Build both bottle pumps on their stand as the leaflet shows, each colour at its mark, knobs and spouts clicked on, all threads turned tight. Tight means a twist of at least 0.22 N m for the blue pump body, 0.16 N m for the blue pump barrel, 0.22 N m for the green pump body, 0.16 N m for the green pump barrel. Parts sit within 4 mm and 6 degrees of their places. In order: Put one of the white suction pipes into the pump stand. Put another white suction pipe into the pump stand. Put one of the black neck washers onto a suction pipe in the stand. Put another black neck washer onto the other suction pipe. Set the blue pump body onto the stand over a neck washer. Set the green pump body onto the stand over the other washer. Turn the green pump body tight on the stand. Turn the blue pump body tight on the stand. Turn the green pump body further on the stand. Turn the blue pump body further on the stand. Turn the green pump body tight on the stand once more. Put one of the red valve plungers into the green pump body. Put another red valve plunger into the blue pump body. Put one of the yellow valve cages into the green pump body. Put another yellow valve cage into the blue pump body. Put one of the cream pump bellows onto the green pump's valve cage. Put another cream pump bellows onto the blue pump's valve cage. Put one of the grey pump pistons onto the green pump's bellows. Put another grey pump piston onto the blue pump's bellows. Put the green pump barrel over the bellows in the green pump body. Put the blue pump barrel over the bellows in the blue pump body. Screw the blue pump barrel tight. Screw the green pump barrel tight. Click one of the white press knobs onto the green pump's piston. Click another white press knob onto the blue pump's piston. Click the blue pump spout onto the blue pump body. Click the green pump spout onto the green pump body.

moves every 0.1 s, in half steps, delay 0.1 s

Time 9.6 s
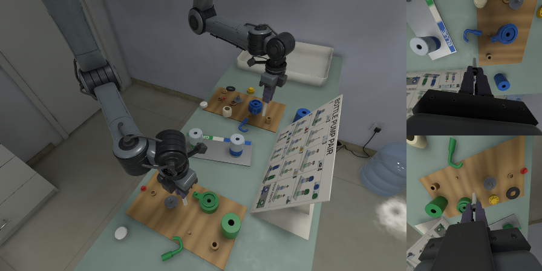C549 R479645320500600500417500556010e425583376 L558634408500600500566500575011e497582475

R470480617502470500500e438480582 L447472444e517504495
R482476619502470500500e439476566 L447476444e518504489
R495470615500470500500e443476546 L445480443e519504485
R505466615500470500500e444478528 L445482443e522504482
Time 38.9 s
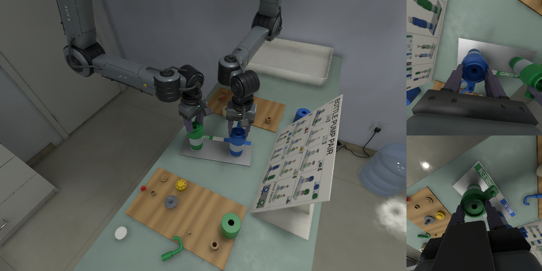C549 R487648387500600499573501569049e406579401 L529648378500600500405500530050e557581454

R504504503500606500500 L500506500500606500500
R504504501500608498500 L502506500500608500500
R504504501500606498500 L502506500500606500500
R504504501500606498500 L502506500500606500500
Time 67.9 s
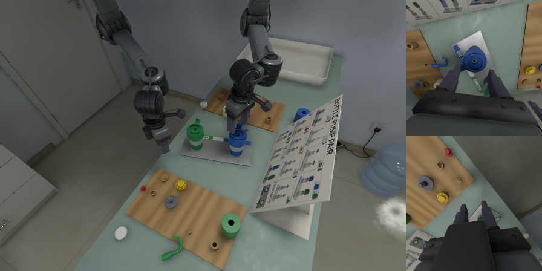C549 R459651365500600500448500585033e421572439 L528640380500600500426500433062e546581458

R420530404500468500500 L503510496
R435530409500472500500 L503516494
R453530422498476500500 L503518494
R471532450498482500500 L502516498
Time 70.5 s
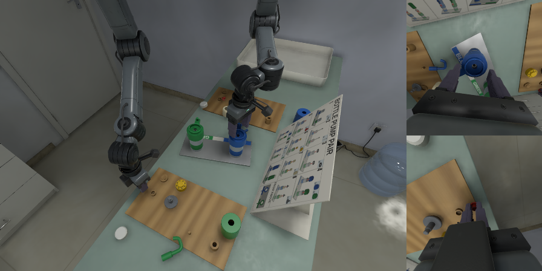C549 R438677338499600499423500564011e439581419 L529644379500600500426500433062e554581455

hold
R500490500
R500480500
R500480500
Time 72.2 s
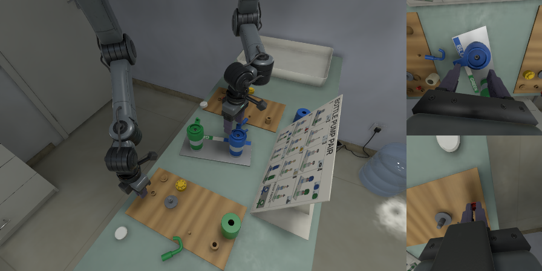C549 R441672328500600499414500550010e427581410 L524644384500600500438500422062e536581463

B494460573
L500500498 B494459575
B494459576
B495459575
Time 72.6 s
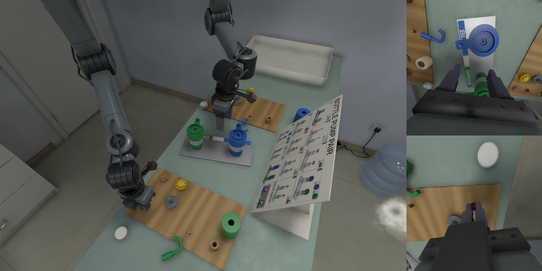C549 R446672316500600499405500530010e415581393 L515644389500600500457500410062e509581469

B495461572
B495463568
B495466562
B495471554
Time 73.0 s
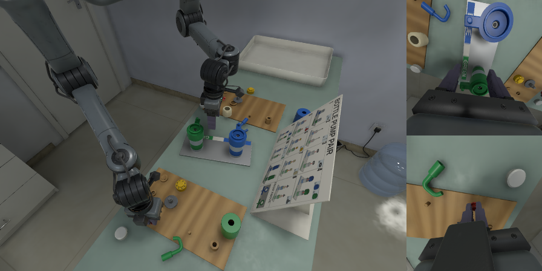C549 R455672305500600499400500508010e407581373 L505644391500600500478500402062e481581468

B496476545
B497480536
B497486526
B498492515
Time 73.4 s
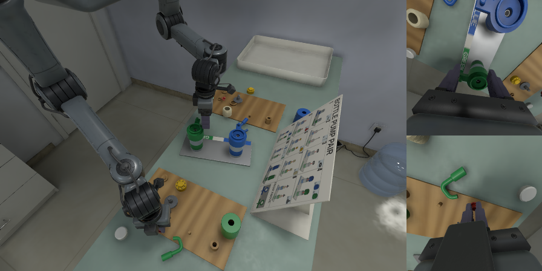C549 R461672300500600499400500494010e404581360 L499644392500600500491500400062e464581465

hold
hold
hold
hold
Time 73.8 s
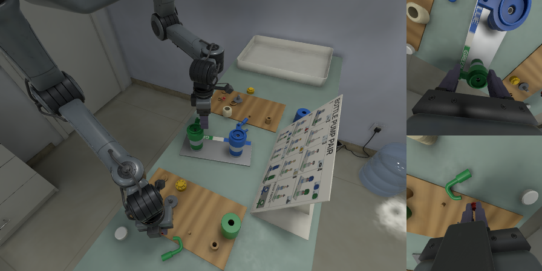C549 R463672298500600499400500490010e404581357 L498644392500600500495500400062e461581464

hold
R505492517 L512506512500500500472
R511482539 L525512529
R518470568 L543520553
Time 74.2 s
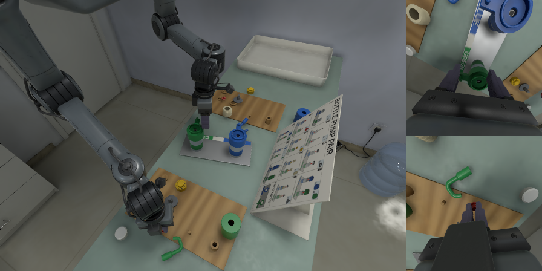C549 R463671301500600499400500491010e403580358 L499645393500600500495500400062e462581464

R524458590 L556526569
R529452605 L566530581505498505500e490500498
R532450612 L569530588510498512500e458506443
R527452605 L559530588512496521500e459510401
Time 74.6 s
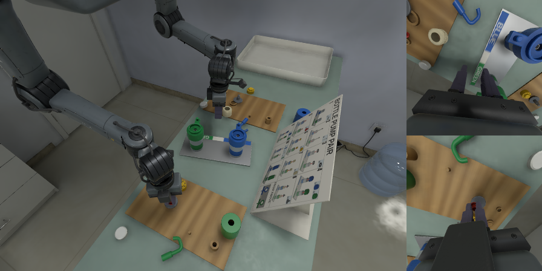C549 R470661322500600499400500491010e394578358 L513651410497600503496503400034e463581468

R528456601 L553528589516496525500e491510393
R533456606 L550526595515498531500e534510405
R534454614502500500500 L551524601513498537500e574508430
R535454618 L548522602508496542500e600504464
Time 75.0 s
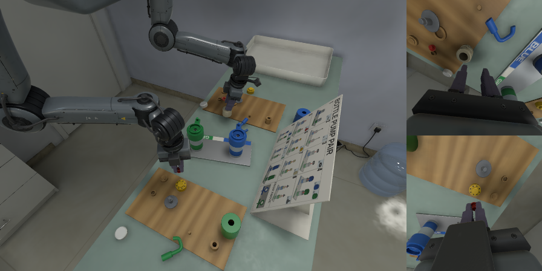C549 R476651346500600499400500491010e391580342 L524658431475596512497512401034e461583447

R534456616 L544520604502496543500e614498499
R532462614 L533518606497496540500e615492527
R534466614 L522514604491494539500e609486549
R530478603 L502514588488492534500
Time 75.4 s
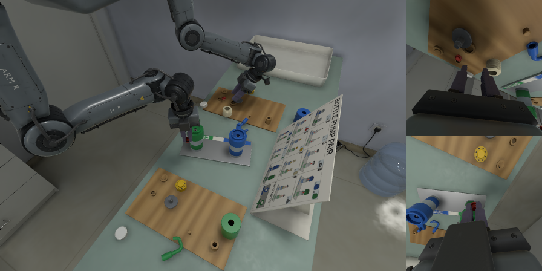C549 R482642371500600499400500491010e410583327 L533663454445583510497510401034e485583445

R527494584 L486516567487492528500
R516512554 L481522537489494518500
R507524526 L490526512494498509500
R503520505 L496520499
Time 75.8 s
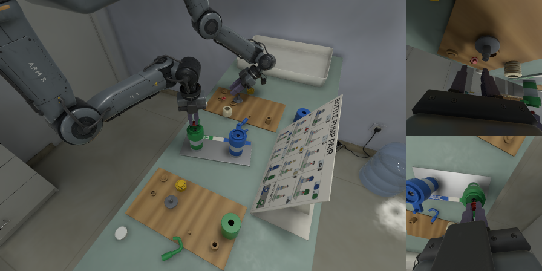C549 R487642387500600499400500491010e422583335 L531667467430572499501500400034e501578457

R502508498 L498508500500500500500
L500502500
R500500500
hold
R500502498 L496504499
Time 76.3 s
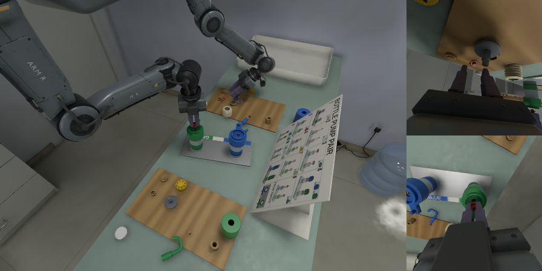C549 R487644388500600500400500491010e421584338 L530669466430571499501500400034e504577460

R500504498500502500500 L490508500500502500500
R500510498500510500500 L482516499
R500516498500522500500 L476526498500504500500
R500516500500534500500 L473528501
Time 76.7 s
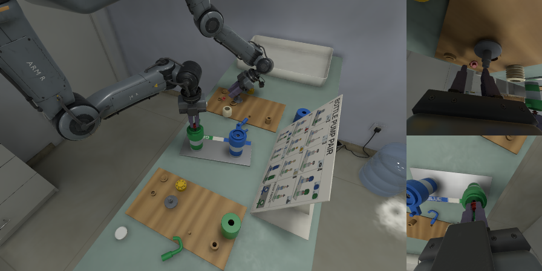C549 R487645387500600500400500494010e420584339 L528671466430571500500500400034e503577460

R500514502500542500500 L475524502
R500512500500538500500 L484518501500500498500
R500508500500528500500 L490510500500500498466
R500504498500514500500 L496504499
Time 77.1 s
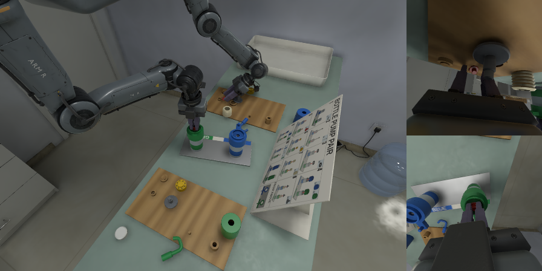C549 R487649387500600500402500522010e418583345 L523676466430571501498500400034e501578462

hold
L500500500
L500500500
hold
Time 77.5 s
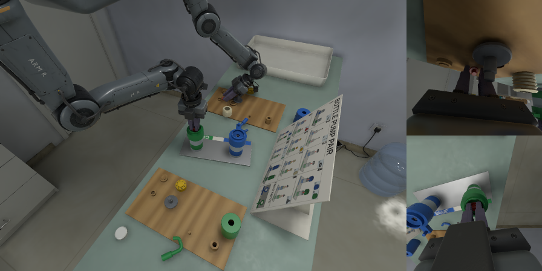C549 R487649387500600500404500528010e418583346 L522677466430572501499500400016e501578462

hold
hold
R500500500500502500512
hold
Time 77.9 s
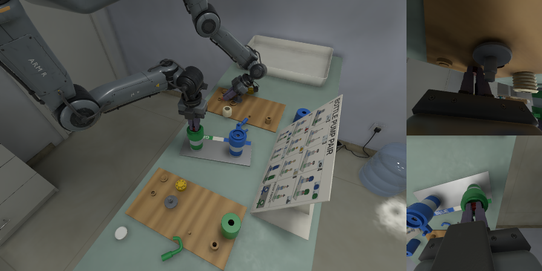C549 R487649387500600500404500528010e418583346 L522677466430571501499500400011e501578462

R500500500500500500500
hold
hold
hold
